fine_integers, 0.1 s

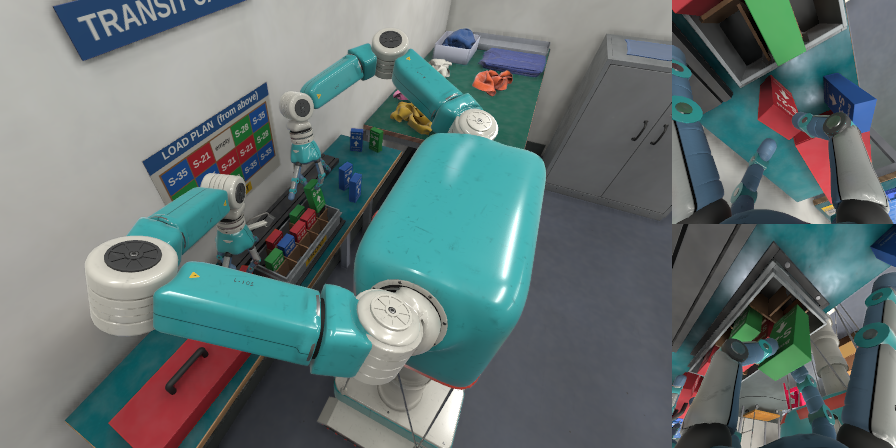R 404 -123 148, -23 18 -96, -97 1 23, 19, tips 0 -17 123, 92 0 113, 0 16 124, -91 0 113. L 425 173 105, -5 16 -99, -96 -30 0, 26, tips 0 20 123, 96 0 109, 0 -20 124, -96 0 109. Base. Camera -2 472 744, 33 -60 -73, -88 -47 -2
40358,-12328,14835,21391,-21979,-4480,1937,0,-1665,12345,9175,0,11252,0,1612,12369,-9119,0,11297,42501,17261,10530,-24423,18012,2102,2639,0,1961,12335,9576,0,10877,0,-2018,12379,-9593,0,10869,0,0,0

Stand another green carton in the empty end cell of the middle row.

40408,-12417,14495,21402,-21974,-4479,438,0,-1209,12164,9196,0,11255,0,989,12118,-9191,0,11254,42592,17262,9889,-24423,18010,2104,3117,0,2361,12335,9526,0,10879,0,-2318,12379,-9601,0,10860,2,1,-4
